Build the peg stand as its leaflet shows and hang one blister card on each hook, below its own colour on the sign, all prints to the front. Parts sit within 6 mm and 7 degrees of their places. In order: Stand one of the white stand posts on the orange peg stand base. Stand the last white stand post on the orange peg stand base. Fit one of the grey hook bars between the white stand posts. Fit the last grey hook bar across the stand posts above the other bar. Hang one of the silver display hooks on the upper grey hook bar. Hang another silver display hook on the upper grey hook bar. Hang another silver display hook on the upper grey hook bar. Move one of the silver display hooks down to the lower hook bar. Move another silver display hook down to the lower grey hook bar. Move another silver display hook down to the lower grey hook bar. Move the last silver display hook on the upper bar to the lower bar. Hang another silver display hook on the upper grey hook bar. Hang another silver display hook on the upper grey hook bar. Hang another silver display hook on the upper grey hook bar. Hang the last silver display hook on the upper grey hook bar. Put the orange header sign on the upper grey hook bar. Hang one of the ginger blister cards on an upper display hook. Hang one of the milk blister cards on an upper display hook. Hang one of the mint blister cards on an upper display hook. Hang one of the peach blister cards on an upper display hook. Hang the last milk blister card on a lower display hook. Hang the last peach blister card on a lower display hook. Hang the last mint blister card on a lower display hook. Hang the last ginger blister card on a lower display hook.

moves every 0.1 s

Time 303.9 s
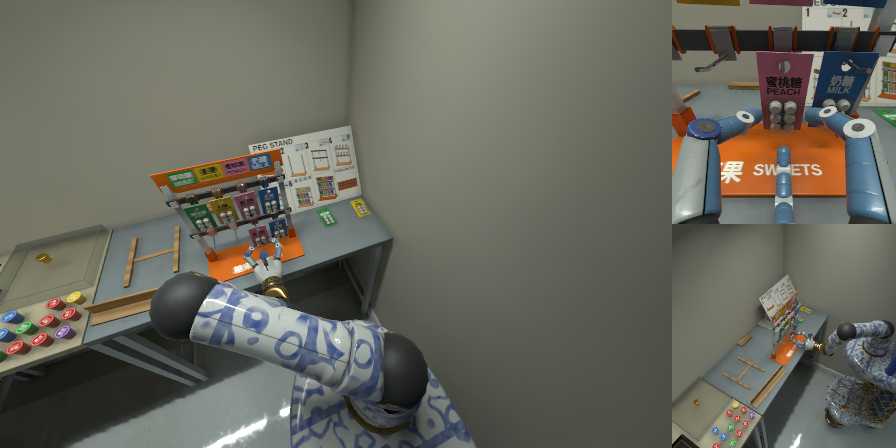C548 R436670375464509593583548528057t500464646i531518646m467519647e442588290 E478548

R508495466493509495500
R507493478488508492500m501499500
R510494490484506490500m503498500
R514496497483505490500m504497500
R521498503482504492500
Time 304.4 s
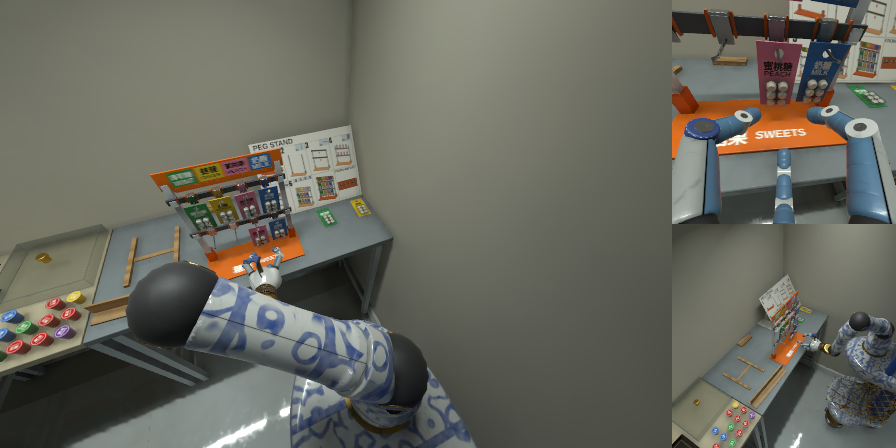C548 R442668365479532592592539507061t500462646i533519646m466520647e452568285 E478548

R526499508481504493500
R530499513481503493500
R533500518481503493500
R536502522480502494500
R538502525480501495500
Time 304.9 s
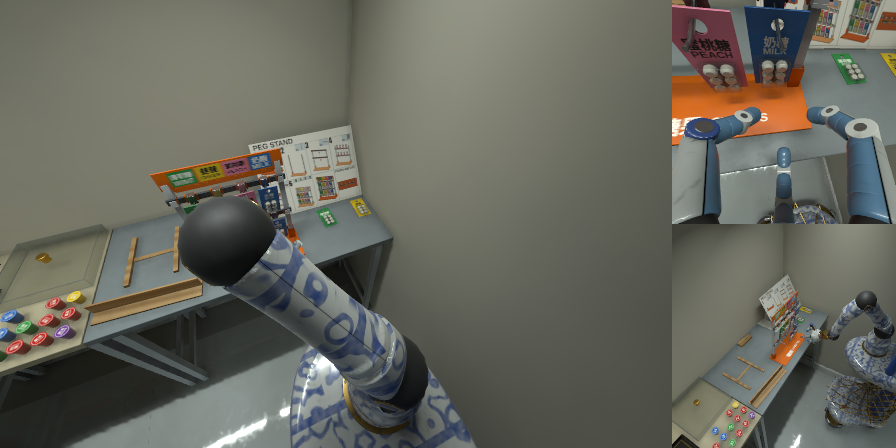C548 R458669373490564576596527490059t500462646i533519646m467519647e470552296 E478548

R540503528480501496500
R540503531480500496500
R540503535480499496500
R539503538480499497500
R536503540480498497500
